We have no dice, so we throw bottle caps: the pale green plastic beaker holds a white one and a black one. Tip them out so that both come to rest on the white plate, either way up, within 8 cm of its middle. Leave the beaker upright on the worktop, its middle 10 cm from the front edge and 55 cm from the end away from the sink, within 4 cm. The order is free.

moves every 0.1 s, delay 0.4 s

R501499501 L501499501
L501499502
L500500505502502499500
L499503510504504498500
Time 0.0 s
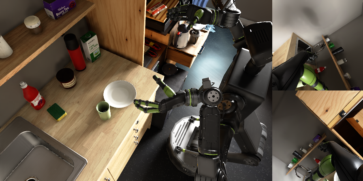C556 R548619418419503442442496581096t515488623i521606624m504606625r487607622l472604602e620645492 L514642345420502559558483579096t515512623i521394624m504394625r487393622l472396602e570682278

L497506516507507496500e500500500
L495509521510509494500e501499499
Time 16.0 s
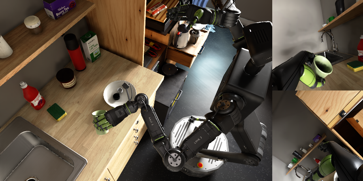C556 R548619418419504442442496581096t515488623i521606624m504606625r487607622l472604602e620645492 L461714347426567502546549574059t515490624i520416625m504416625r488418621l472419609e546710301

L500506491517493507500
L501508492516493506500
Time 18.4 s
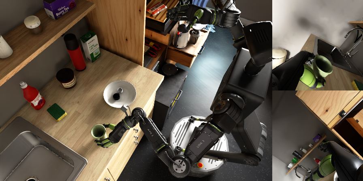C556 R548619418419504442442496581096t515488623i521606624m504606625r487607622l472604602e620645492 L459731338411544515518501598065t515493625i520413626m504414625r488415621l472416609e552716297

L513492498t500515499i500488500m500485500r500488501l500488495
L522486497i500488498
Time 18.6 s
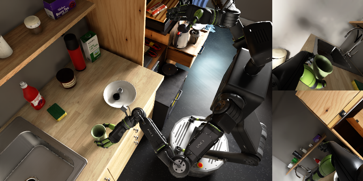C556 R548619418419504442442496581096t515488623i521606624m504606625r487607622l472604602e620645492 L459731338411544515518501598074t515498625i521409626m504409625r488409621l472410609e552716297

L529479496r500494500l499492496e509478482
L533473494e510471481
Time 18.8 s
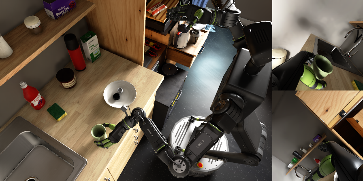C556 R548619418419504442442496581096t515488623i521606624m504606625r487607622l472604602e620645492 L459731338411544515518501598074t515498625i521409626m504409625r488408621l472409608e552716296

L534469495
L530468496
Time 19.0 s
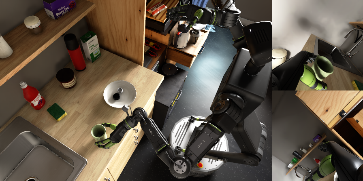C556 R548619418419504442442496581096t515488623i521606624m504606625r487607622l472604602e620645492 L462729337411544515518501598096t515509624i521398625m504397626r488398622l473401605e554714294

L525470497
L518475497
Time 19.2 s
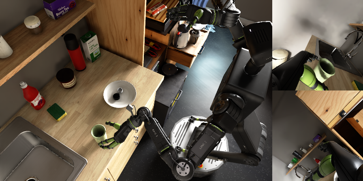C556 R548619418419504442442496581096t515488623i521606624m504606625r487607622l472604602e620645492 L469724336411544515518501598096t515512623i521399626m504394625r488395622l472397603e556707290

L513480498
L508487499
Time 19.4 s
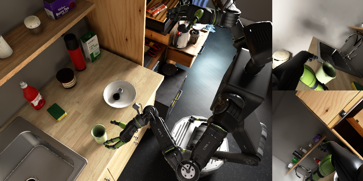C556 R548619418419503442442496581096t515488623i521606624m504606625r487607622l472604602e620645492 L476718335411544515518501598096t515512623i521399626m504394625r487394622l472396602e558701286

L504494500
hold
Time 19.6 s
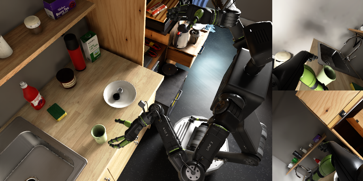C556 R548619418419503442442496581096t515488623i521606624m504606625r487607622l472604602e620645492 L482711334411544515518501598096t515512623i521399626m504394625r488394622l472396602e560697284

L501498501
hold
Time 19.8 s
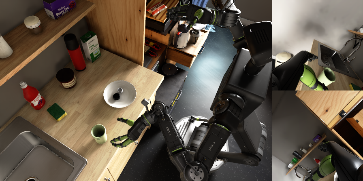C556 R548619418419503442442496581096t515488623i521606624m504606625r487607622l472604602e620645492 L483708333411544515518501598096t515512623i521399626m504394625r488394622l472396602e560695284

hold
hold
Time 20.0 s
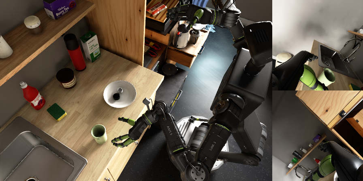C556 R548619418419504442442496581096t515488623i521606624m504606625r487607622l472604602e620645492 L483708333411544515518501598096t515512623i521399626m504394625r488394622l472396602e560695284

hold
hold
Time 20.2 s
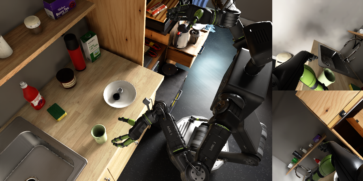C556 R548619418419504442442496581096t515488623i521606624m504606625r487607622l472604602e620645492 L483708333411544515518501598096t515512623i521399626m504394625r488394622l472396602e560695284

hold
hold
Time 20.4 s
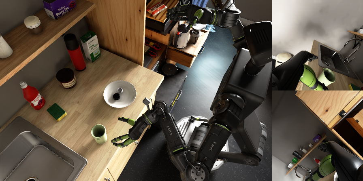C556 R548619418419504442442496581096t515488623i521606624m504606625r487607622l472604602e620645492 L483707333411544515518501598096t515512623i521399626m504394625r488394622l472396602e560695284

hold
hold
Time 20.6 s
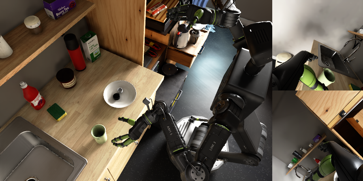C556 R548619418419504442442496581096t515488623i521606624m504606625r487607622l472604602e620645492 L483707333411544515518501598096t515512623i521399626m504394625r488394622l472396602e560695284

hold
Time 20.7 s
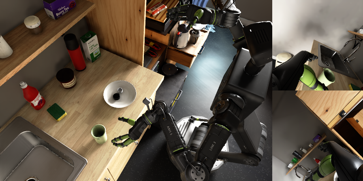C556 R548619418419504442442496581096t515488623i521606624m504606625r487607622l472604602e620645492 L483707333411544515518501598096t515512623i521399626m504394625r488394622l472396602e560695284

hold
hold
hold
hold
hold
hold
hold
hold
hold
hold
hold
hold
hold
hold
hold
hold
hold
hold
hold
hold
hold
hold
hold
hold
hold
hold
hold
hold
hold
hold
hold
hold
hold
hold
hold
hold
hold
hold
hold
hold
hold
hold
hold
hold
hold
hold
hold
hold
hold
hold
Li500496499
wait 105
done
